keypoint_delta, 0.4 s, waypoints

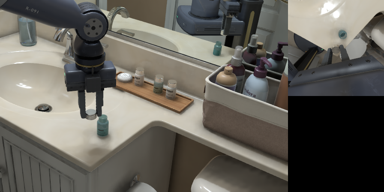R -93 487 757, 2 100 0, 96 -2 29, 27. Camera 578, 4 50 87, 100 -7 0

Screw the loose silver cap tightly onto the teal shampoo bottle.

R496499501545499500474499508
